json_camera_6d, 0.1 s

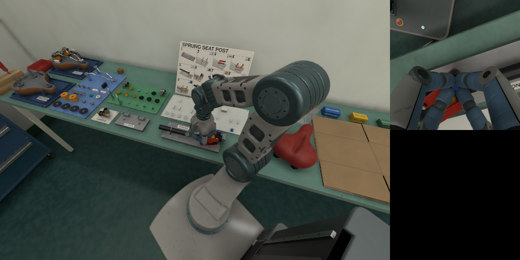R 34 39 745, 0 61 79, -13 -79 60, 9, tips 0 -13 156, 14 0 156, 0 15 157, -14 0 156. Camera 1461, 0 -61 -79
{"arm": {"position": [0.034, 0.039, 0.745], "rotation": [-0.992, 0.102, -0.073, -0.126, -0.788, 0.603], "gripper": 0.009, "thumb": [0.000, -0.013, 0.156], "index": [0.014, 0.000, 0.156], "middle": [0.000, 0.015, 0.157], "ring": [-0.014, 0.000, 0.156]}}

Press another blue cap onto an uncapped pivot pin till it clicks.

{"arm": {"position": [0.034, 0.038, 0.743], "rotation": [-0.992, 0.101, -0.074, -0.125, -0.785, 0.607], "gripper": 0.000, "thumb": [0.000, 0.011, 0.140], "index": [-0.022, 0.000, 0.129], "middle": [0.000, -0.023, 0.128], "ring": [0.022, 0.000, 0.129]}}
